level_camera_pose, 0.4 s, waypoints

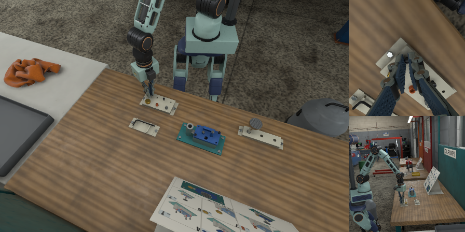R -114 640 521, 0 100 0, 79 0 62, 8. Base. Camera 681, 1 85 52, 100 -1 0
R472660380500600500579500562008 B500500500

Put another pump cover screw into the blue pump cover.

R472653380500600500578500562000
